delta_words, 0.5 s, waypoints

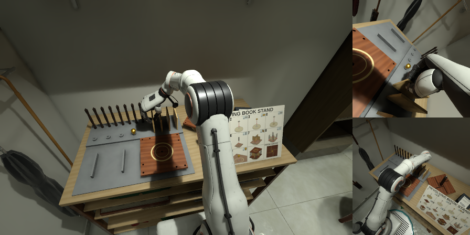R -144 625 668, -3 98 17, -98 0 -19, 1, tips 22 55 176, 33 78 177, 13 78 178, -14 57 84, -30 58 76. Base. Camera 1568, 0 67 74, 100 0 0

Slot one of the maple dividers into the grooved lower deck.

R left 8 up 85 tipnear 1 cw 13 close 1t504539482i496482493m494480489r499502496l500501497 B500500500
